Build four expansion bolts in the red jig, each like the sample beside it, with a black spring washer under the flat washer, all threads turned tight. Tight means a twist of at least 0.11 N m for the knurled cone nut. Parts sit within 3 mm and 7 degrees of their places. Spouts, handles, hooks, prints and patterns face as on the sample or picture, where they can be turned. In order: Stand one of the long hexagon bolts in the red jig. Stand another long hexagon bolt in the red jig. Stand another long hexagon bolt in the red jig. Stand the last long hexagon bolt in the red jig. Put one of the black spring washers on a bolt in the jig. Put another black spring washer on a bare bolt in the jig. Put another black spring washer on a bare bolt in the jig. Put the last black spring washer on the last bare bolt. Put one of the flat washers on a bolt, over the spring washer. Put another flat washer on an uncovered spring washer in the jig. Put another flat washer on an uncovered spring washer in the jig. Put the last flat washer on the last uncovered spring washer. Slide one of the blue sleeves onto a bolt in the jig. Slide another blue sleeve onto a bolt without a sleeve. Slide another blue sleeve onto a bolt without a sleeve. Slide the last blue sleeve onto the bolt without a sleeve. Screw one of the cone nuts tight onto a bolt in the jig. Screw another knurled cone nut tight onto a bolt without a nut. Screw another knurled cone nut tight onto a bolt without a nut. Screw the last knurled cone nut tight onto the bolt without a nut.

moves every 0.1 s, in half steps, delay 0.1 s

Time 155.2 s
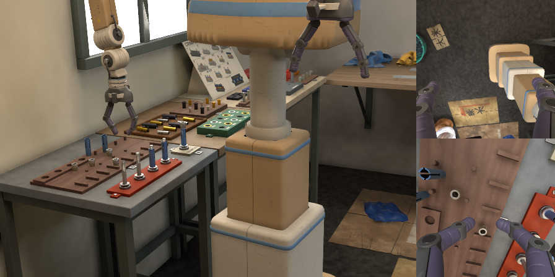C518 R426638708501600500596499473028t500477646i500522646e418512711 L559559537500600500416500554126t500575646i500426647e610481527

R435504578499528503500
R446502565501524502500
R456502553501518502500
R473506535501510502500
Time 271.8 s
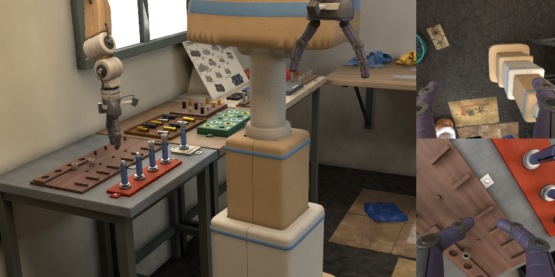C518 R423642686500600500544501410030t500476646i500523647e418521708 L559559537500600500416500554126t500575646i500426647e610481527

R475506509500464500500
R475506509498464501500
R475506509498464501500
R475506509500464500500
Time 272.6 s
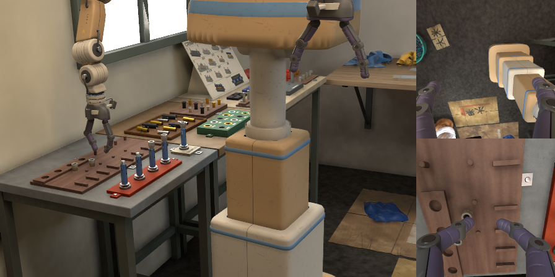C518 R411647689500600499585500448030t500476646i500523647e418523707 L559559537500600500416500554126t500575646i500426647e610481527

R475508509500464500500
R475510509500468500500
R481512508500480500500
R491510505501490502500
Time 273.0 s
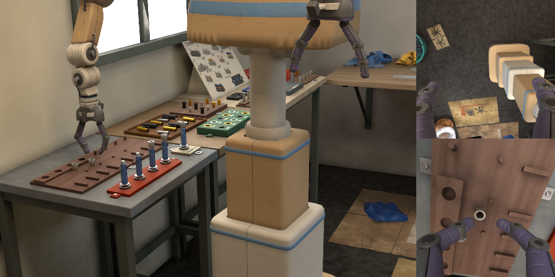C518 R405649691500600500596500472030t500476646i500523647e418526706 L559559537500600500416500554126t500575646i500426647e610481527

R496504502501496502500
hold
hold
R503510501
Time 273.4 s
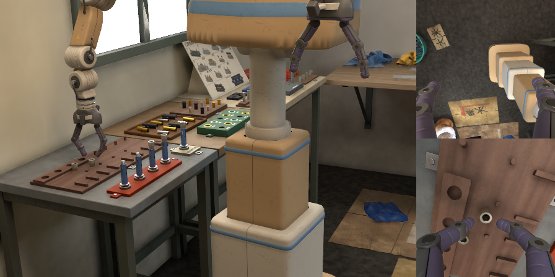C518 R403651692500600500597500477030t500476646i500523647e418528705 L559559537500600500416500554126t500575646i500426647e610481527

R503522501
R502524499
R502520499
R503510501
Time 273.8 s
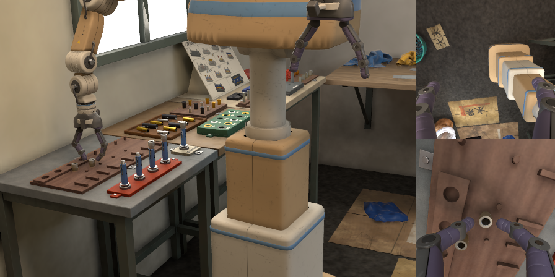C518 R403655691500600500597500477030t500476646i500523647e419532704 L559559537500600500416500554126t500575646i500426647e610481527

hold
R503498501
hold
Rt500505500i500495500
hold
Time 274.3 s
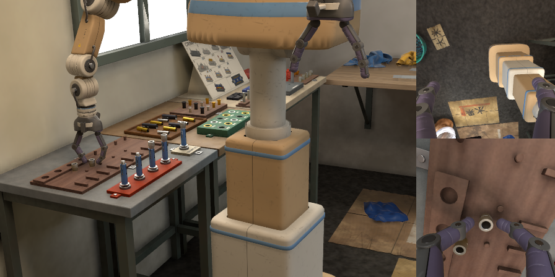C518 R403657691500600500597500477030t500476646i500523647e420534703 L559559537500600500416500554126t500575646i500426647e610481527

Rt500505500i500495500
Rt500505500i500495500
Rt500505500i500495500
Rt500505500i500495500
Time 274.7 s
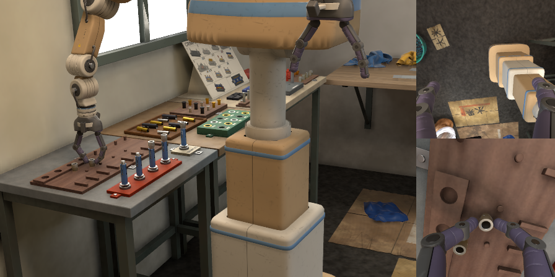C518 R403657691500600500597500477019t500482646i500518647e420534703 L559559537500600500416500554126t500575646i500426647e610481527

Rt500502499i500495498
Rt500506497i500489495
Rt500510495i500483492
Ri500485494
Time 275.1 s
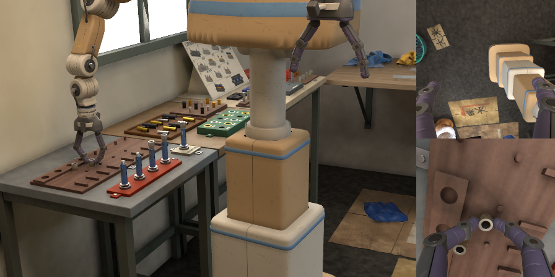C518 R403657691500600500597500477016t500483646i500516647e420534703 L559559537500600500416500554126t500575646i500426647e610481527

R503496501t500511496i500485494
R503488501
R504478500500498500500
R511470494500488500500
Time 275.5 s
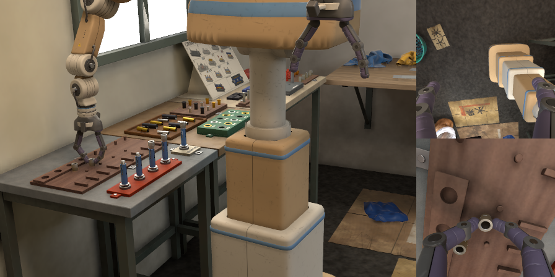C518 R403656691500600500597500477014t500484646i500515646e420534704 L559559537500600500416500554126t500575646i500426647e610481527

R518466488500478500500
R525470482500470500500
R532476479500466500500
R535480477500464500500
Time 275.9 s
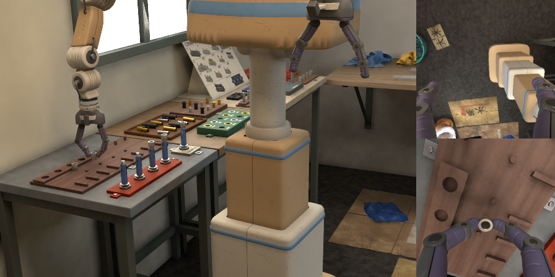C518 R407650689500600500600500492014t500484646i500515646e418527705 L559559537500600500416500554126t500575646i500426647e610481527

R533482478500464500500
R534482475500462500500
R533482476500462500500
R533480476500464500500
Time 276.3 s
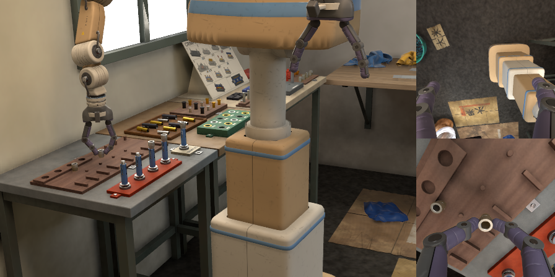C518 R414647684500600500598500520014t500484646i500515646e417525706 L559559537500600500416500554126t500575646i500426647e610481527

R535480477500464500500
R535482477499464498500
R534482475499464498500
R533482476500464500500
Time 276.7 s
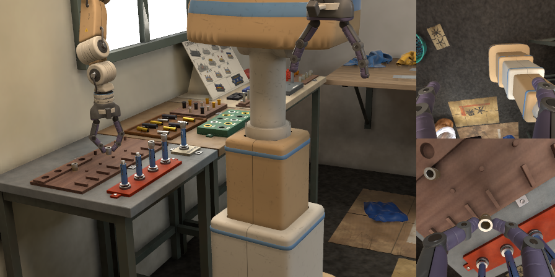C518 R421643678500600500589500546014t500484646i500515646e417524705 L559559537500600500416500554126t500575646i500426647e610481527

R535482477500464500500
R535482477500464500500
R533482476500464500500
R534480475500464500500
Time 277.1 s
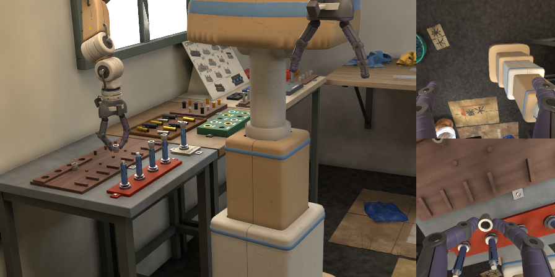C518 R428640673500600500573500569014t500484646i500515646e416524705 L559559537500600500416500554126t500575646i500426647e610481527

R535480477500464500500
R533482478500464500500e494508485
R534482475500462500500
R534482475500464500500
